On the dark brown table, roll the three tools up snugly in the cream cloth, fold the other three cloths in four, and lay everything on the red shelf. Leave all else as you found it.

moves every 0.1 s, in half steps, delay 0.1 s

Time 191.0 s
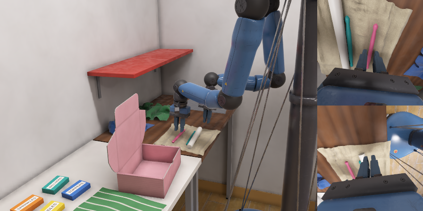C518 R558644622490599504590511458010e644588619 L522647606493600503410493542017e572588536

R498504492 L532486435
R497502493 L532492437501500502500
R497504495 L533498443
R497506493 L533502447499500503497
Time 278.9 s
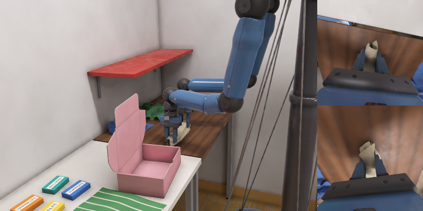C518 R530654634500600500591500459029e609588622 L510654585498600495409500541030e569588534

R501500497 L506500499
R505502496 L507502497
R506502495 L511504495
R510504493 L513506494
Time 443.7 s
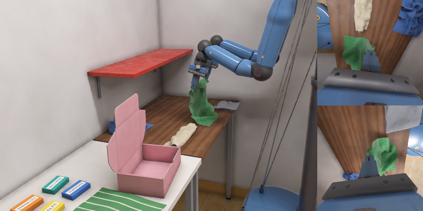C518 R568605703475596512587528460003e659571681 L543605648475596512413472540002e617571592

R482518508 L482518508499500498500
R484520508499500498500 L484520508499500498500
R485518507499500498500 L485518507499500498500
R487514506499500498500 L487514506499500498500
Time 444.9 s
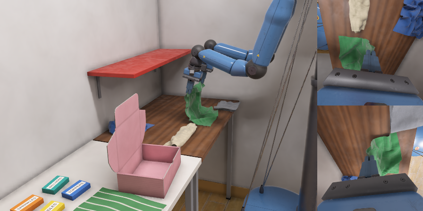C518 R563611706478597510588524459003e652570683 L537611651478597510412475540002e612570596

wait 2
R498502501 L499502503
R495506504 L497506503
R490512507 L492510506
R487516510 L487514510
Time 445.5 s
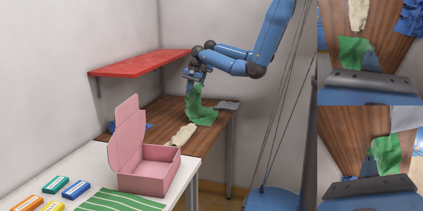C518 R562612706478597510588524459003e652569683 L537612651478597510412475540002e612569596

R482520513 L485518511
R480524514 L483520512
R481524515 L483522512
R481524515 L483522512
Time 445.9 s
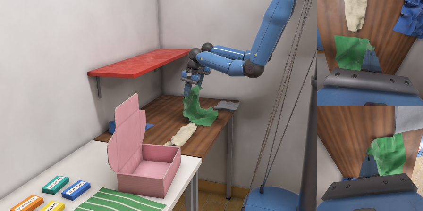C518 R558617709479597510588524459003e647568685 L533616654478597510412476541002e608568599

R480522514 L484520514
R480524514 L484520514
R478526514 L482520513
R476528515 L480522514
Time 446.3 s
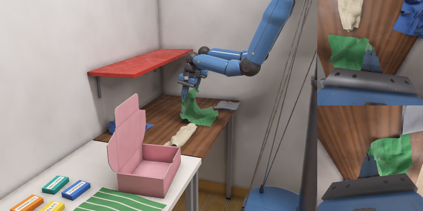C518 R554622712479597510588524459003e644567686 L530621656478597510412476540002e606567601

R474530516 L480524514
R475532518 L478524514
R475528518 L480522514
R478524514 L483518512
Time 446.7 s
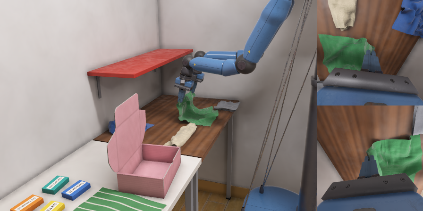C518 R548629716479597510588524459003e638563689 L525626659478597510412476541002e601564604

R484518509 L489514509
R494512505 L496510506499500498500
R510506498497500493500 L513506499496500491500
R529500491493500485500 L526502490493500485500
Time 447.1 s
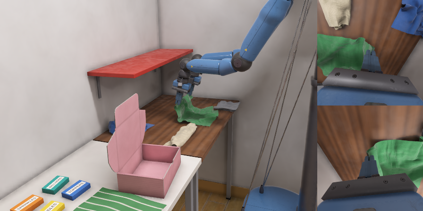C518 R545634719479597510588524459003e633561690 L523630662478597510412476541002e598562607

R537498485492500482500 L537502485492500484500
R541502483492500482500 L543502483492500482500
R536504483493500485500 L540506482492500484500
R531508486494500487500 L535512484493500485500
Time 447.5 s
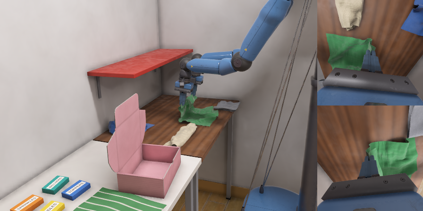C518 R552634716490599505590511459003e633561691 L530631659490599505410489541002e598562607

R525514488494500487500 L531518486494500487500
R525520488493500485500 L529520487494500487500
R524520489494500487500 L529522487494500487500
R524520489494500487500 L529522487494500487500
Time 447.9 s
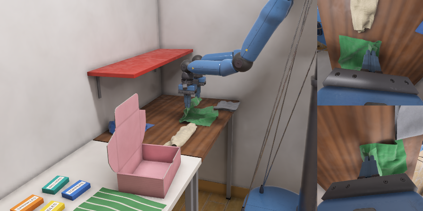C518 R558637713500600500591500458003e633561691 L537634656500600500409500542002e599563606

R525520488494500487500 L529524487494500487500
R524520489495500489500 L527524487495500489500
R522520490495500489500 L527522487495500489500
R522520490495500489500 L525524488495500489500
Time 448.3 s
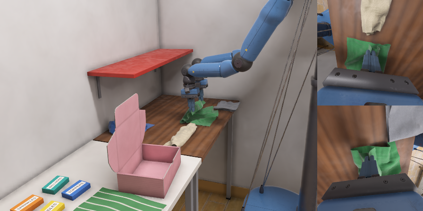C518 R564642710511599496590489459003e631559691 L544640652510599495410511541002e599563607

R522520490495500489500 L524526489495500489500
R522522490496500491500 L524526489495500489500
R520520491496500491500 L524524489496500491500
R520520491495500494500 L524524489497500493500
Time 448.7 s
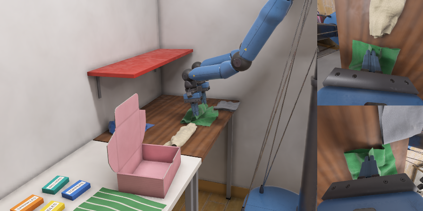C518 R569647708518598492589480459003e628558692 L549646650519598492411520541002e598562608

R518518492496500495500 L521524488497500495500
R516516492497500495500 L517520490497500495500
R511510495 L513512494
R507506497498500496500 L505508497499500498500
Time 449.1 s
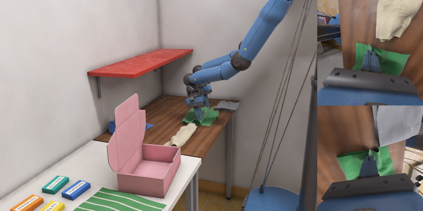C518 R572651707522597490588475460003e627557692 L553650648522597490412525540002e597561608

L504504498499500498500
R500500500
hold
hold
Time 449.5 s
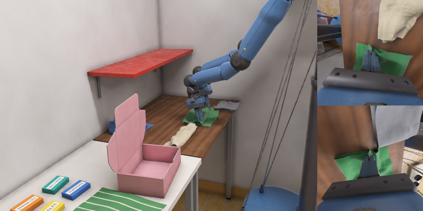C518 R573652706524596489588474460003e626556693 L554652648524597489412526540002e597561608

R502500499 L500502500
R504502498501500502500 L502504499
R506506499 L504508500501500502500
R508510498502500504500 L504512500502500504500
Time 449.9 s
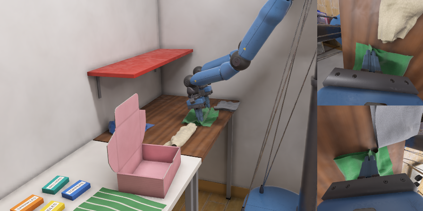C518 R574652706523597489588475460003e628557692 L555653648523597489412525540002e597561608

R505512497503500507500 L502514499503500507500
R500514500506500513500 L500514500506500513500
R498514501508500516500 L498512501508500516500
R498512501508500516500 L498510501508500518500
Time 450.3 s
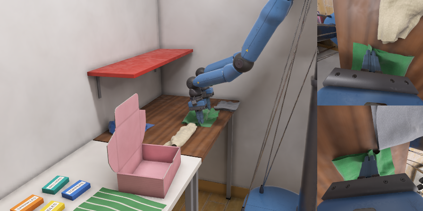C518 R574655706516598492589482459003e632560691 L555656648516598493410518541002e600563606

R498512501508500516500 L498510501508500516500
R498512501507500515500 L498512501507500515500
R500512500506500513500 L496510502506500513500
R498508501504500509500 L498506501504500509500
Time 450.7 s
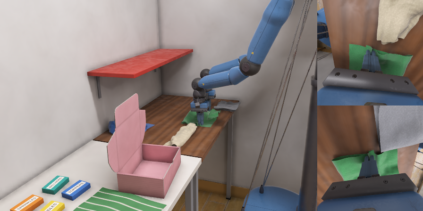C518 R574658706505600498591495458003e640565688 L554658648504600498409505541002e606567602

R500508500503500507500 L498508501503500505500
R500510500 L498508501502500504500
L500510500
R500512500500500500510 L500510500500500500510
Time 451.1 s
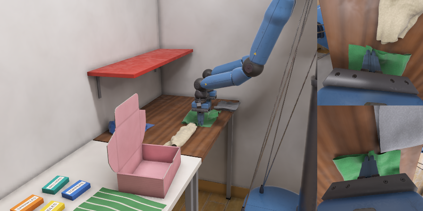C518 R574658706500600500591500458003e643566687 L554658648500600500409500541002e609568600

R504512498 L504510498
R507512497499500498519 L507510497501500497519
R511512495 L511510495
R515512493499500498527 L513510494499500498526
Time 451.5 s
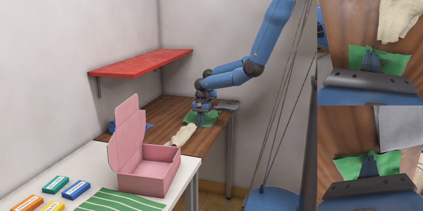C518 R574658706500600500591500458008e644567687 L555658648500600500409500541009e610568599

R518512492 L514510492
R519512493499500498510 L514510492499500498509
R517512494 L514510492
R515512495499500498509 L515510493499500498510
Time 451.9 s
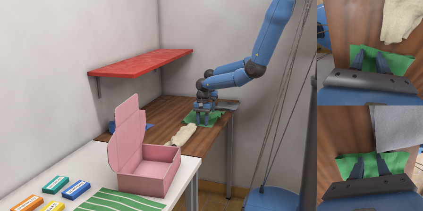C518 R576658705500600500591501458038e646568686 L556658647500600500409499541037e612569598

R515512493 L515510493
R515512493 L514510492
hold
R510512498
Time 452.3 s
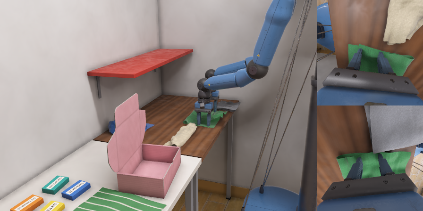C518 R578658704500600500591500458046e649568685 L558658646500600500409500542046e614570596

hold
R506510499 L505508497
R506502499 L505500497
R506492499 L503492497
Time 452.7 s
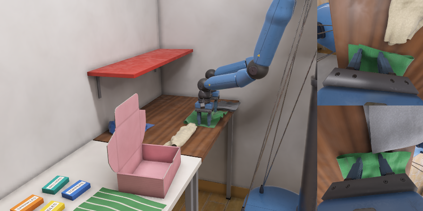C518 R578658704500600500591500458047e649569685 L559658646500600500409500542046e614570596

R504480498 L502480499
R502470499 L502470499
R500466500 L502464499
R500464500 L500462500
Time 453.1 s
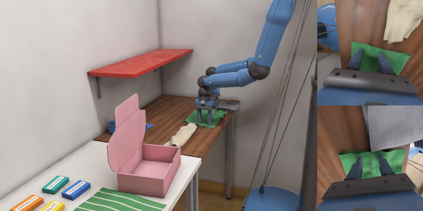C518 R579653704500600500591500458047e652570684 L559653646500600500409500542047e616571595

R500466500 L500466500
R500472500 L500474500
R500484500 L500486500
L500496500
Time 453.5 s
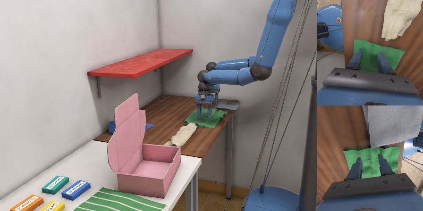C518 R579646704500600500591500458047e654570684 L559646646500600500409500542047e617571593

R500500500
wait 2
R500506500 L500504500
R497512499500500500494 L498512501500500500494
R497522499 L495522504
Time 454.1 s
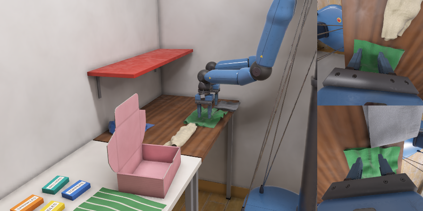C518 R579647704500600500591500458047e654570684 L559646646500600500409500542047e617571593

R497530499500500500489 L495530504500500500488
R497534497 L495532503
R497532497 L495530503
R499524498 L498524501
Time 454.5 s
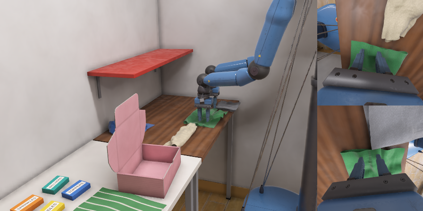C518 R578654703501600500591499458036e650569684 L558653647500600500409501542035e614570596

R500518500 L500518500
R502514499 L500514500
R500512500 L500514500
R500510500 L500510500
